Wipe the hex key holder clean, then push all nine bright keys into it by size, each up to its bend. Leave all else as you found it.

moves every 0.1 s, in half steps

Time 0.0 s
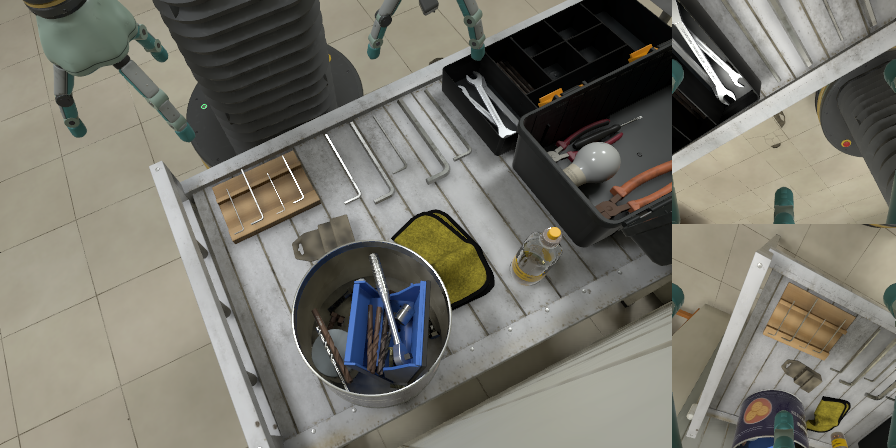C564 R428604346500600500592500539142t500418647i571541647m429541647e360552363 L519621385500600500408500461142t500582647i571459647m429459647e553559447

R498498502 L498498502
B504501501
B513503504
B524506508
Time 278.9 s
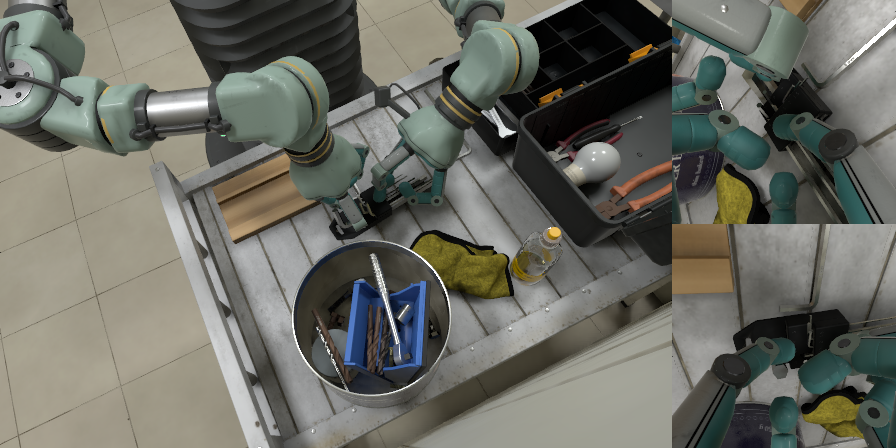C564 R487651332519598500598481495010t500500646i517510608m483509608e406591338 L500651335435565460473530592010t500500646i516490608m484490609e537633426

R509500487
R511500485
R508500483t500500501
R506500483498500500500
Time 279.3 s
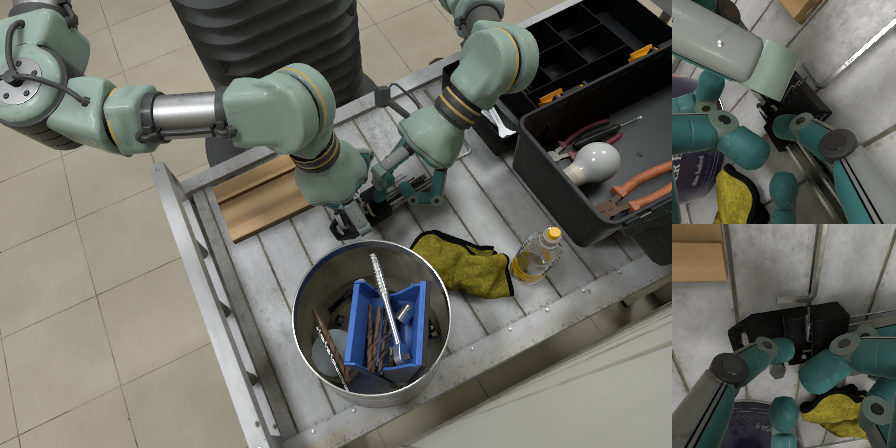C564 R489651330519598500598481495010t500500646i517510608m483509608e408591339 L500651335435565460473530592010t500499646i516490608m484490609e537633426

R505498487 Lt500521510
R503498494
R504498498t500499500
Lt500523509
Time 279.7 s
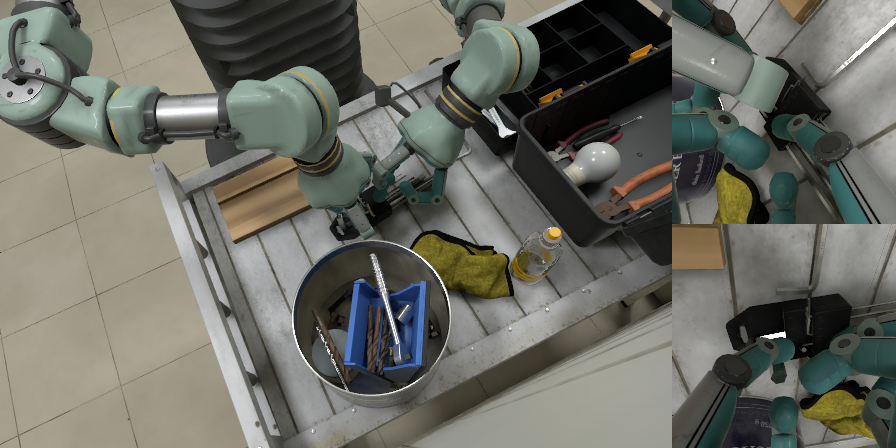C564 R490651329519598500598481496010t500500647i517510608m483509608e409591339 L500651335435565460473530592011t500498647i516490608m484490609e537633426

R502498500
hold
Lt500524509
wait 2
Rt500501499
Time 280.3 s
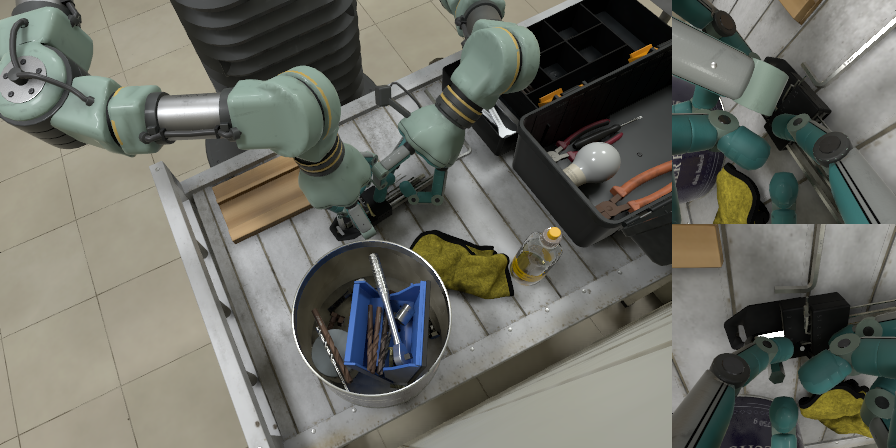C564 R490651329519598499598481496010t500499647i517510608m483509608e410591339 L500651335435565460473530592010t500499647i516490608m484490609e538633426

hold
R500500502 Lt500525508
R504500502t500501500
R509498505
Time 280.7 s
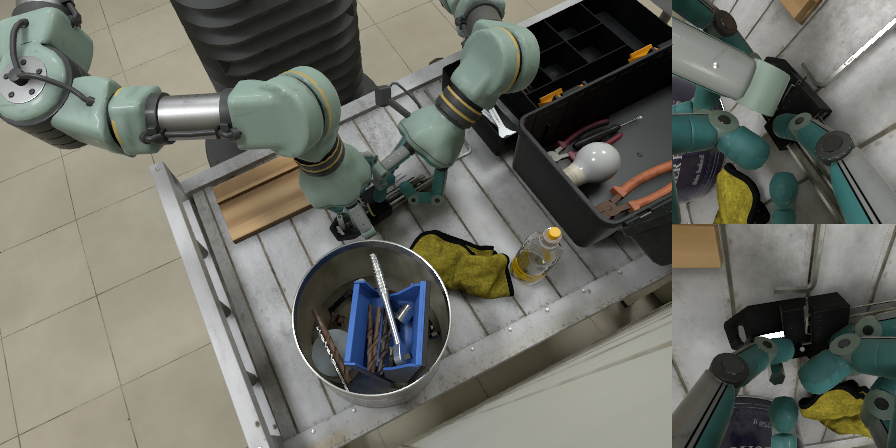C564 R490652329519598499598481496010t500500646i517510608m483509608e410591339 L500651335435565460473530592010t500500646i516490608m484490609e537633426

R513498507 Lt500523508
R513498509 Lt500522508
R513498509
R511498509
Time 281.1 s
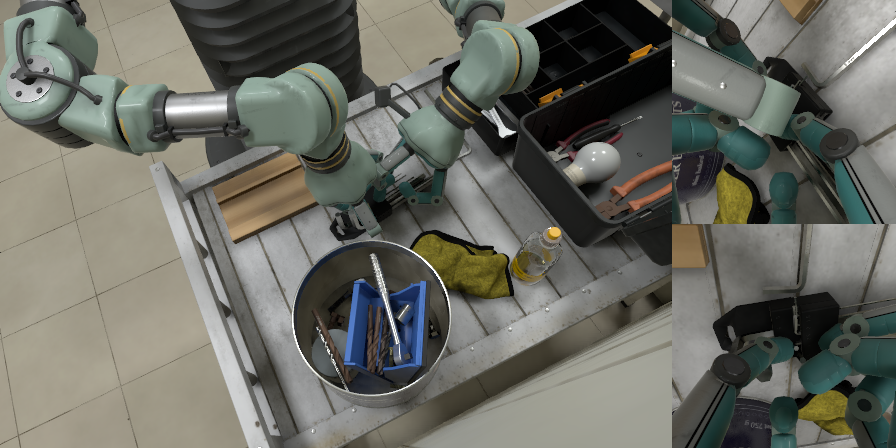C564 R492652330519598499598481495010t500500647i517510608m483509608e412591339 L500651335435565460473530592010t500500646i516490608m484490609e537633426

Lt500521509
hold
Rt500502499
hold
Lt500521509
R498498502
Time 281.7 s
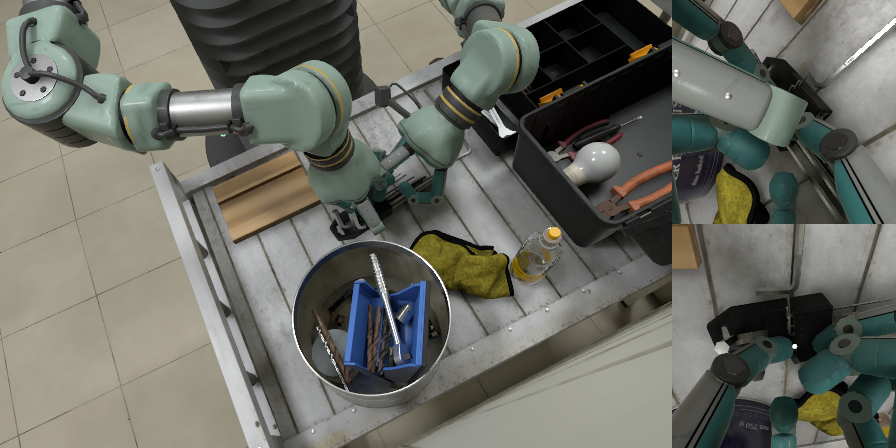C564 R493651330519598499598481496010t500499647i517510608m483509608e412591339 L500651335435565460473530592010t500500646i516490608m484490609e538633426

R494500501t500503498 Lt500520509
R488500501500498498500
R485500508499496494500
R483500514499492488500
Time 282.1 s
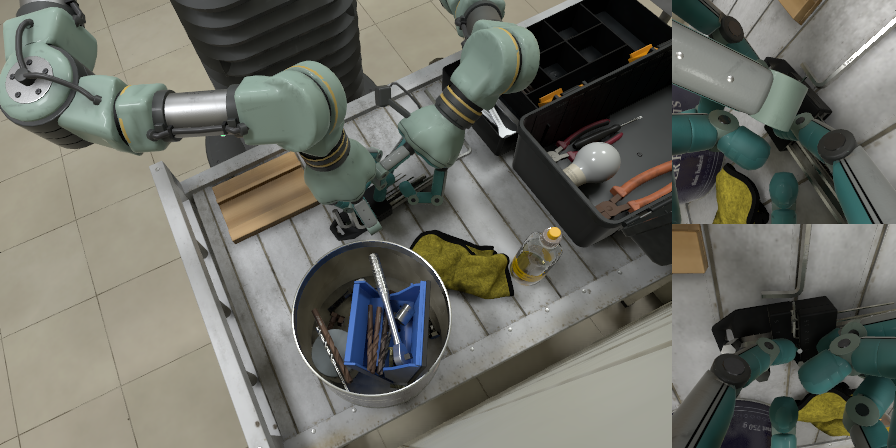C564 R492652331520598499598480497011t500501646i517510608m483509608e410592339 L500651335435565460473530592010t500500646i516490608m484490609e537633426

R480500522498488484500
R479500528498488482500t500499501
R477502530499490486500
R479506532499494492500
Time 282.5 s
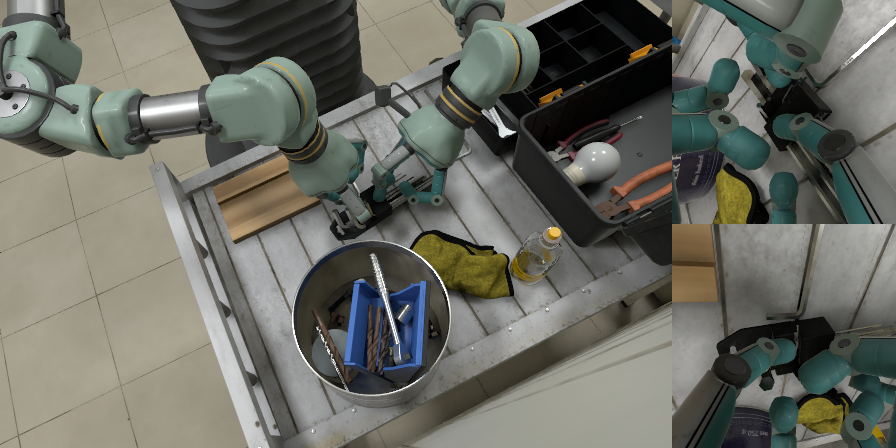C564 R488652335529596500596471503010t500501646i517510608m483509608e401596339 L500651335435565460473530592010t500499646i516490608m484490609e538633426

R485508532t500499500
R495510531
R504512524
R509510513
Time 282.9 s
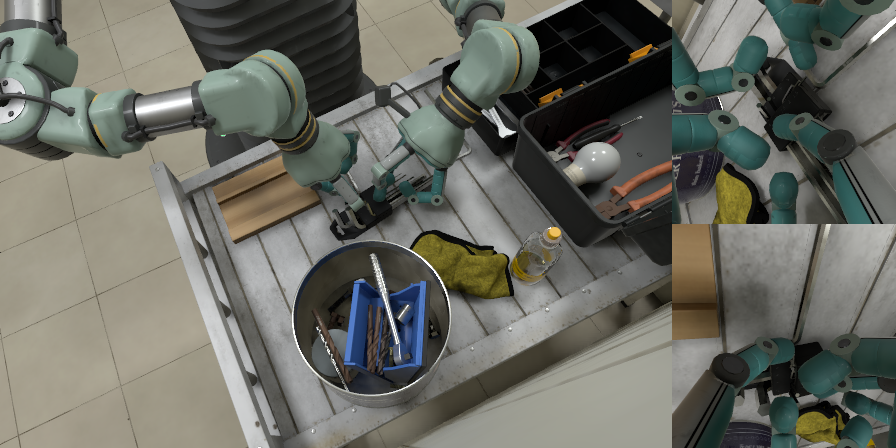C564 R487654340531595500595469505010t500500646i517510608m483509608e399598340 L500651335435565460473530592010t500499646i516490608m484490609e538633426

R510506503
R508500497
R506496497
R502492498
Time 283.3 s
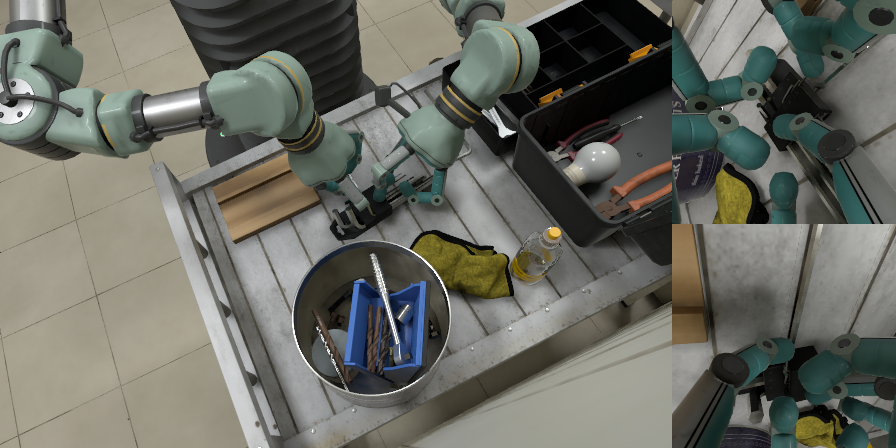C564 R488655340531595500595470505010t500500646i517510608m483509608e400599340 L500651335435565460473530592010t500499646i516490608m484490609e538633426

R500488498
R502490496
R504494496
R504500496
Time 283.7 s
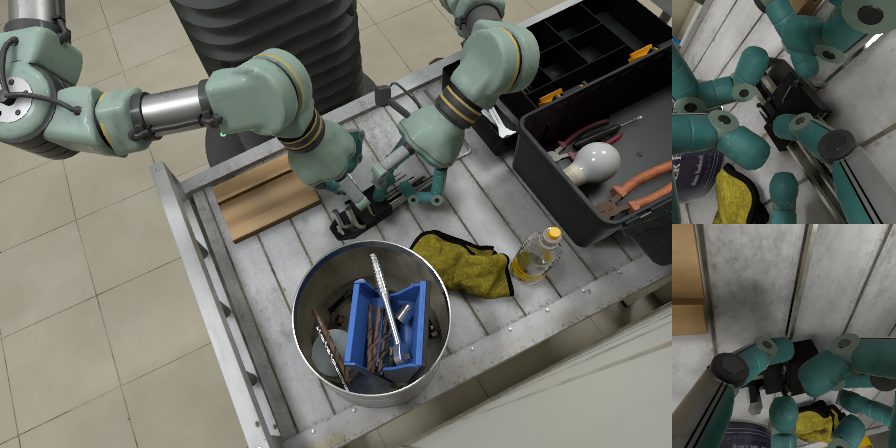C564 R489653340531595500595469505010t500500646i517510608m483509608e401598340 L500651335435565460473530592010t500499646i516490608m484490609e538633426

R502504496
R502506496
R502504498
R502500498
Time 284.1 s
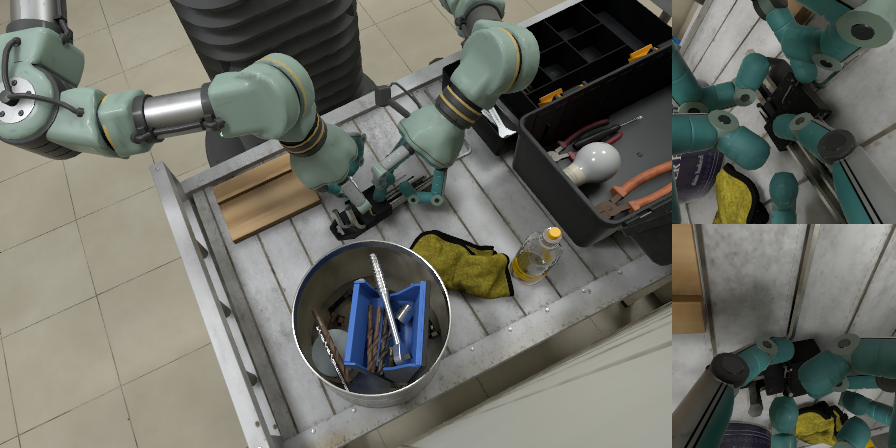C564 R489654339531595500595470505010t500500646i517510608m483509608e401598340 L500651335435565460473530592010t500499646i516490608m484490609e538633426

R502494498
R502490498
R502486498
R502486498t500501500
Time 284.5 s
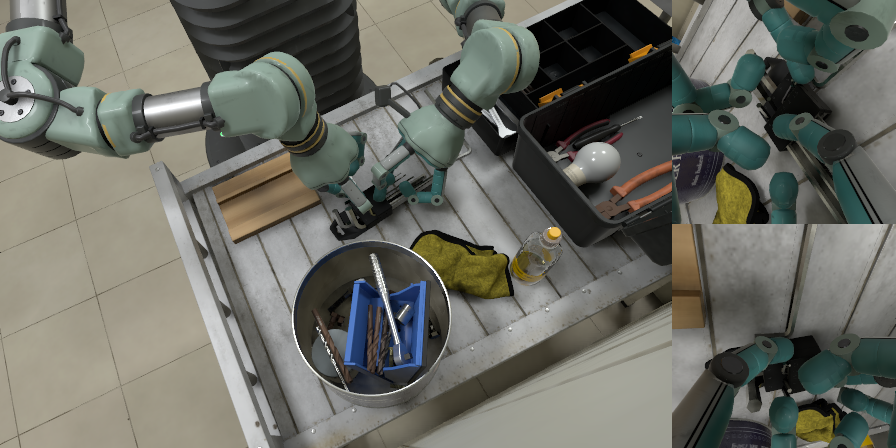C564 R489653339531595500595469505010t500499647i517510608m483509608e401598340 L500651335435565460473530592010t500499646i516490608m484490609e538633426

R502486498
R502490498
Rt500501500
hold
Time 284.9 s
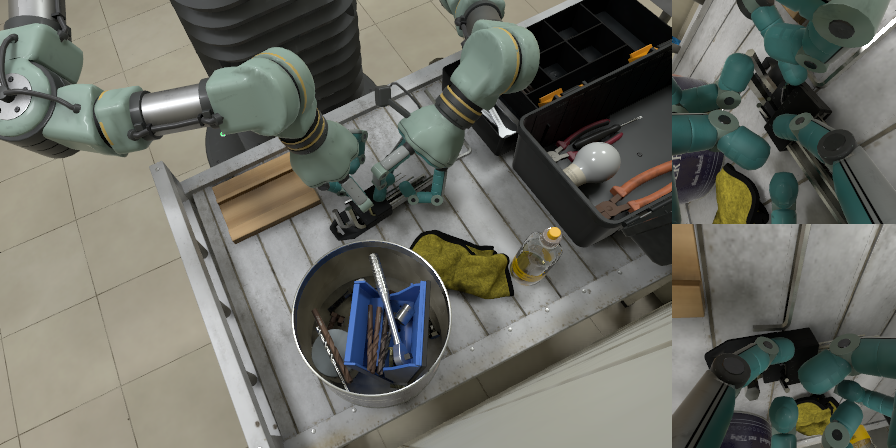C564 R490651338531595500595469505010t500500647i517510608m483509608e402596339 L500651335435565460473530592010t500499646i516490608m484490609e538633426

hold
hold
hold
hold
hold
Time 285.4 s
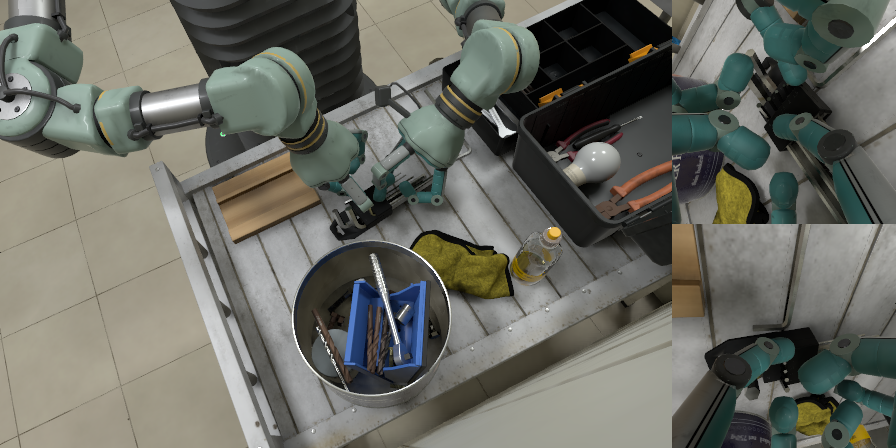C564 R490651338531595500595469505010t500500647i517510608m483509608e402596339 L500651335435565460473530592010t500499646i516490608m484490609e538633426

R500498500
hold
hold
hold
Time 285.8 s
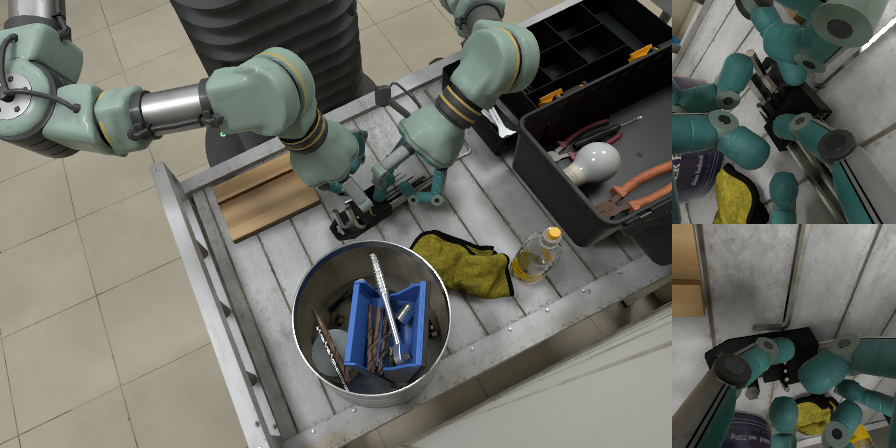C564 R490651338531595500595469505010t500500647i517510608m483509608e402596339 L500651335435565460473530592010t500499646i516490608m484490609e538633426

hold
hold
Rt500500499
hold
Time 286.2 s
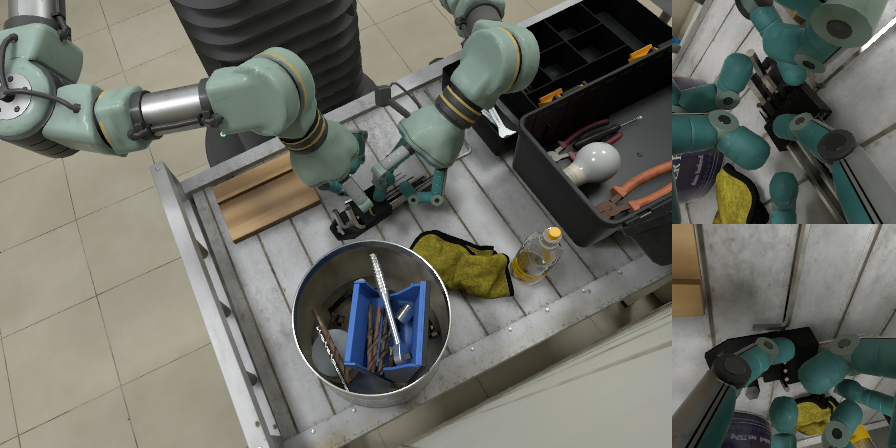C564 R490651338531595500595469505010t500500646i517510608m483509608e402596339 L500651335435565460473530592010t500499646i516490608m484490609e538633426

hold
hold
Rt500500501
hold
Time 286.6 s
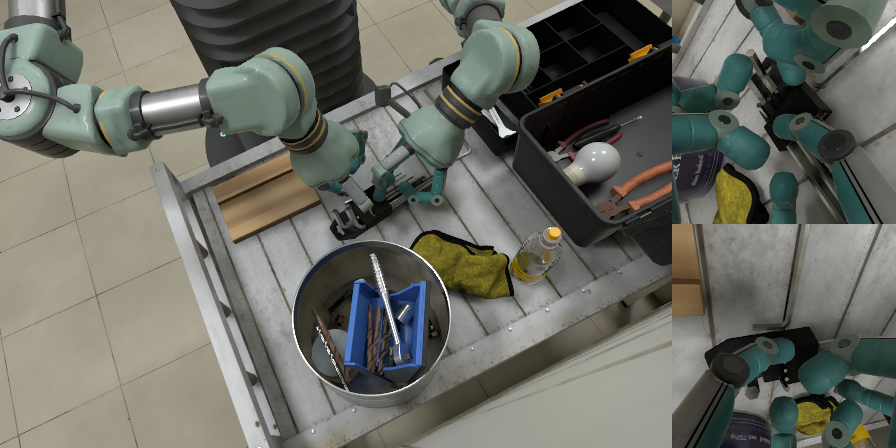C564 R490651338531595500595469505010t500500646i517510608m483509608e402596339 L500651335435565460473530592010t500499646i516490608m484490609e538633426

hold
hold
Rt500499500
hold
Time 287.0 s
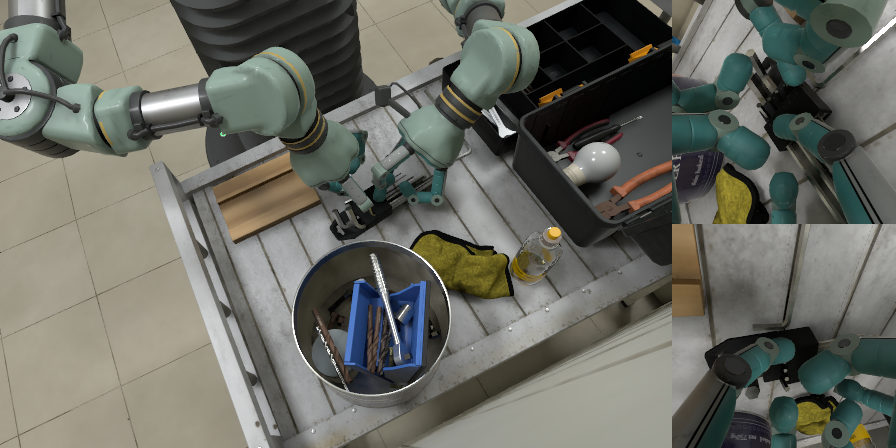C564 R490651338531595500595469505010t500500647i517510608m483509608e402596339 L500651335435565460473530592010t500499646i516490608m484490609e538633426

hold
hold
hold
hold
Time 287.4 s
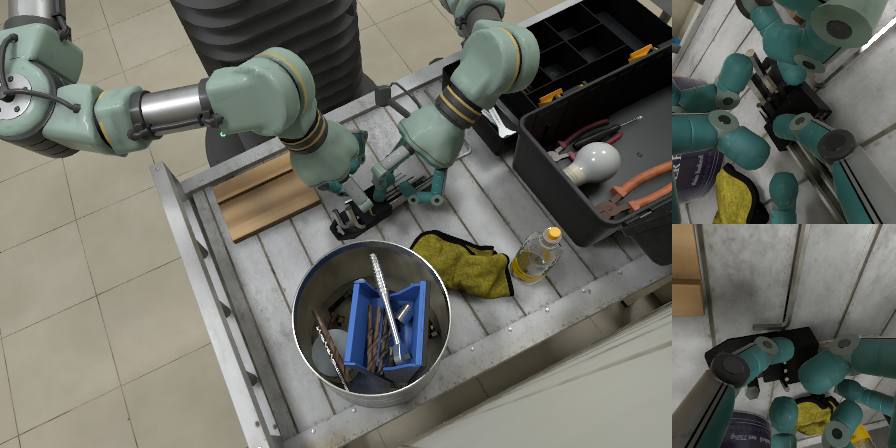C564 R490651338531595500595469505010t500500647i517510608m483509608e402596339 L500651335435565460473530592010t500499646i516490608m484490609e538633426

hold
hold
hold
hold
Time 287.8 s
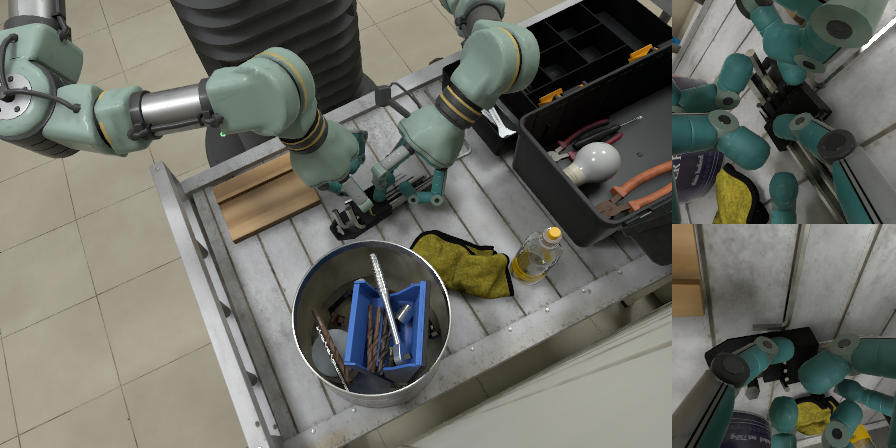C564 R490651338531595500595469505010t500500647i517510608m483509608e402596339 L500651335435565460473530592010t500499646i516490608m484490609e538633426

hold
hold
hold
hold
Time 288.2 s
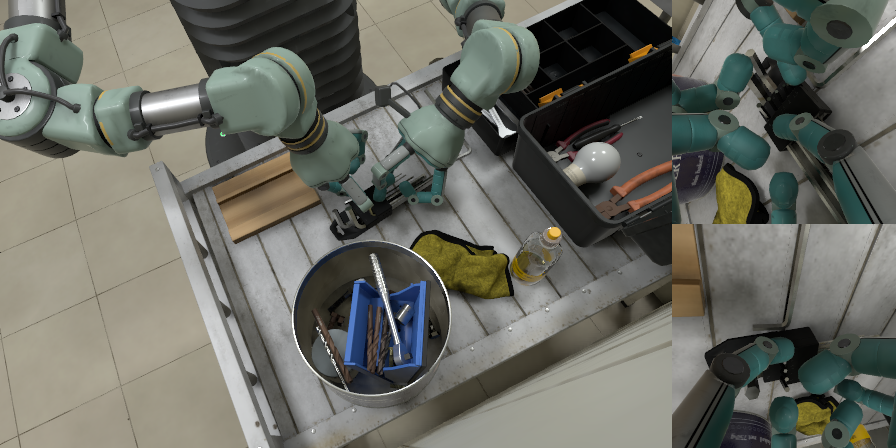C564 R490651338531595500595469505010t500500647i517510608m483509608e402596339 L500651335435565460473530592010t500499646i516490608m484490609e538633426

hold
hold
R496498502500502502500
R492498501501504506500
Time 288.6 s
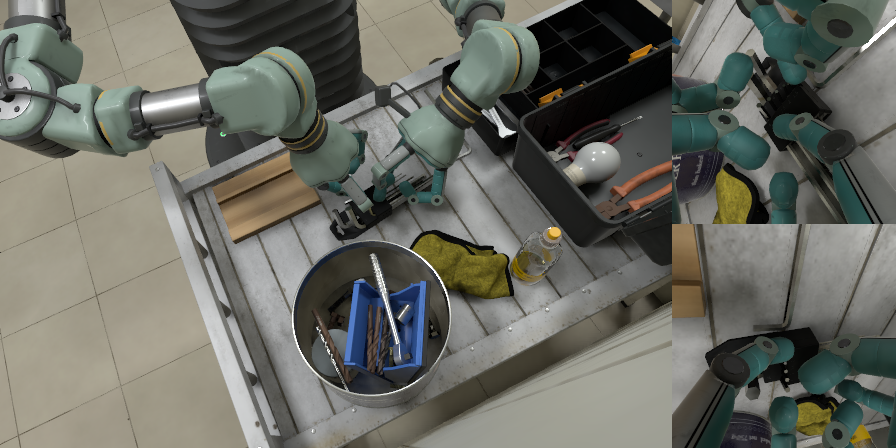C564 R489651338530595500595470504010t500500647i517510608m483509608e402596339 L500651335435565460473530592010t500499646i516490608m484490609e538633426

R489498495504512516500
R492498485504516522500
R502498478502514518500
R509500473501508510500
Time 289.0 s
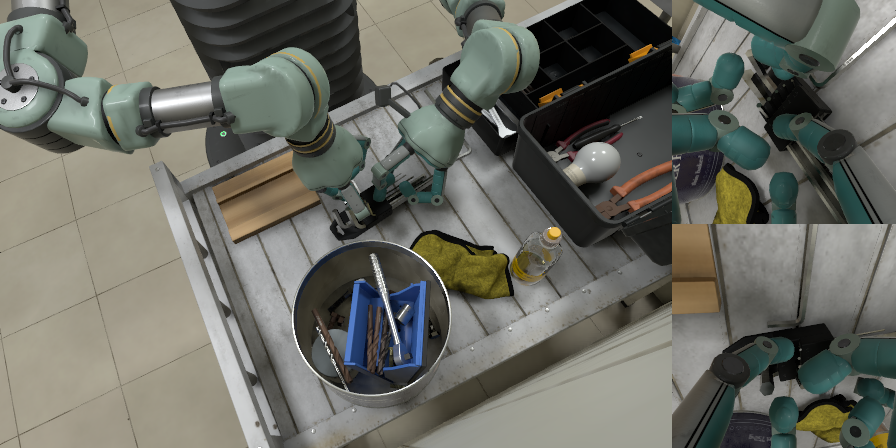C564 R488651335520598500598480496010t500500647i517510608m483509608e406593339 L500651335435565460473530592010t500499646i516490608m484490609e538633426

R515498474
R514500478
R513498487
R510498497
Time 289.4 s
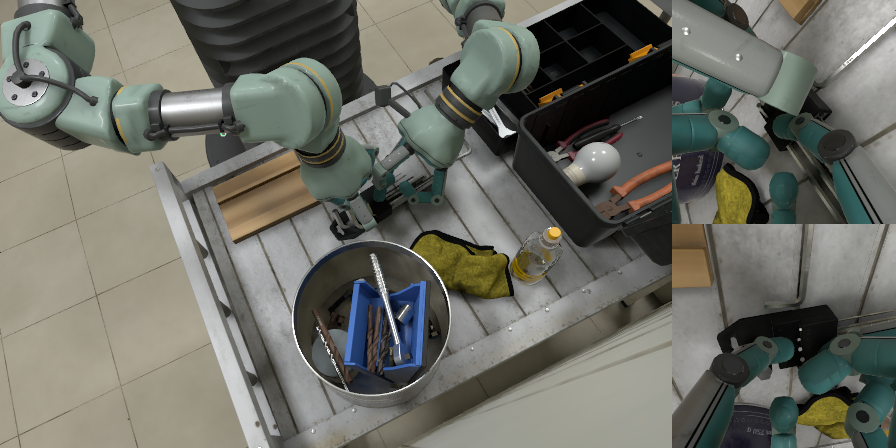C564 R491652332519598500598481495010t500500647i517510608m483509608e410592339 L500651335435565460473530592010t500499646i516490608m484490609e538633426

R508498503
R507498505
R500500500t500501500
R492500497
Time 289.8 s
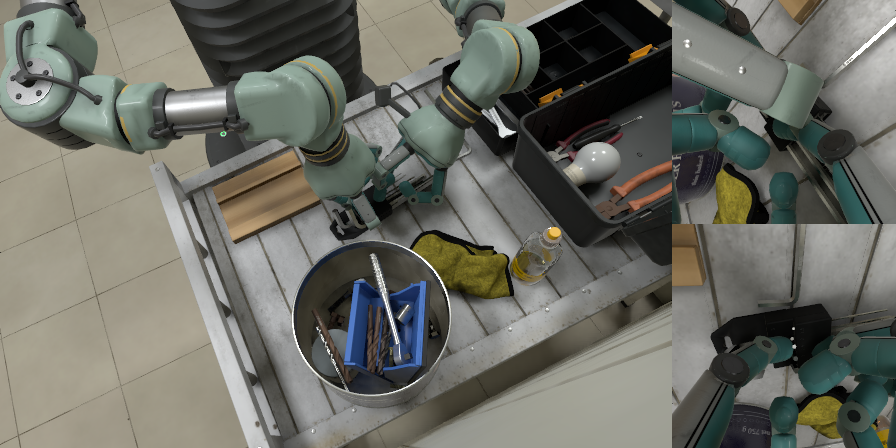C564 R492652332519598500598481495010t500499647i517510608m483509608e411592339 L500651335435565460473530592010t500499646i516490608m484490609e538633426

R488500497
R490498503
R493498509
R495498513
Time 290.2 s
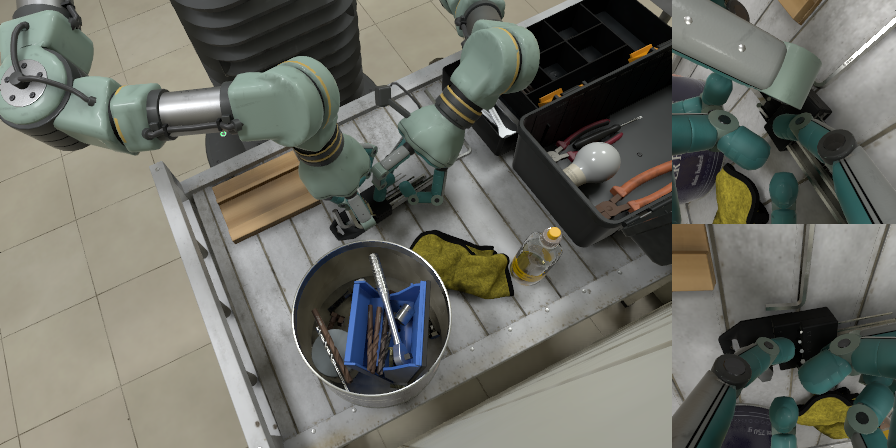C564 R490652333519598500598481495010t500500647i517510608m483509608e409592339 L500651335435565460473530592010t500499646i516490608m484490609e538633426

R499500510
R505500508 Lt500520508
R509498507
R507498505
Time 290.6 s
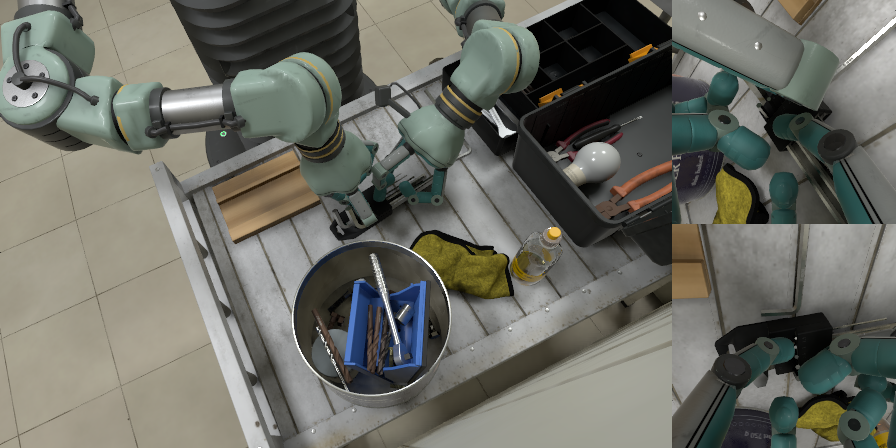C564 R491652334519598500598481495010t500500647i517510608m483509608e409593339 L500651335435565460473530592010t500499646i516490608m484490609e538633426

R500498502
R492498497
R488498499
R490498503
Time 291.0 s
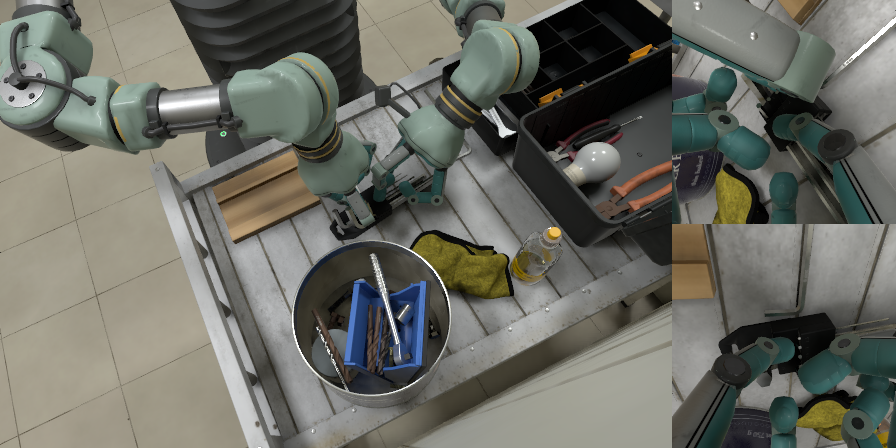C564 R490652334519598500598481495010t500500647i517510608m483509608e409593339 L500651335435565460473529592010t500499646i516490608m484490609e537633426

R493500509
R495500509
R499500508
R505498508
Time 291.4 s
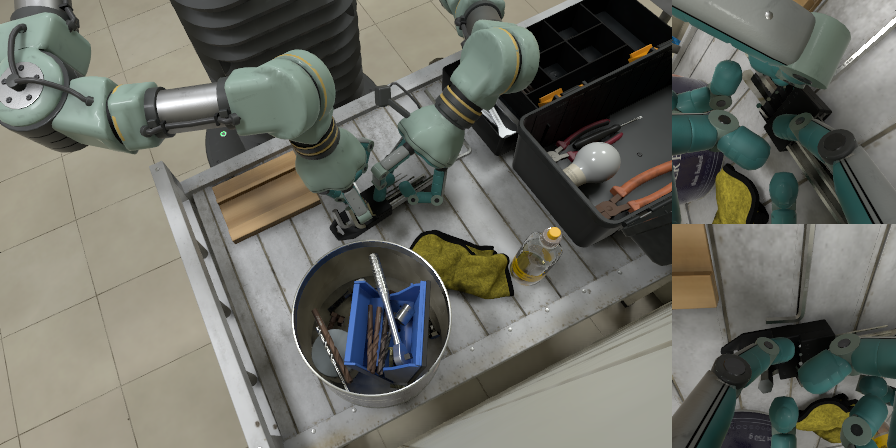C564 R489652335519598500598481495010t500500647i517510608m483509608e408593339 L500651335435565460473530592010t500499646i516490608m484490609e537633426

R509498507
R507498505
R498498500
R492496497
